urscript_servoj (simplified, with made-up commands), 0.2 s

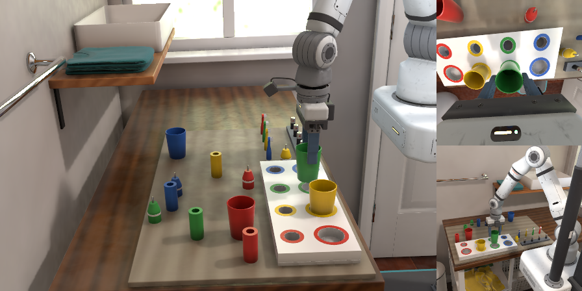R joints -37 27 123 -1 29 37, 412 260 128, 1 0 -100, -1 -100 0, 55. Torso joints 564. Base. Camera 606 1225 570, 0 -92 -40, -100 1 -4
servoj([-0.6376, 0.4762, 2.1404, -0.0091, 0.5146, 0.6517])
rq_move(128)
set_torso([0.564])
set_base([0.000, 0.000, 0.0000])

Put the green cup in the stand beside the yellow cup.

servoj([-0.6517, 0.4838, 2.1726, -0.0037, 0.4789, 0.6617])
rq_move(135)
set_base([0.000, 0.000, 0.0004])
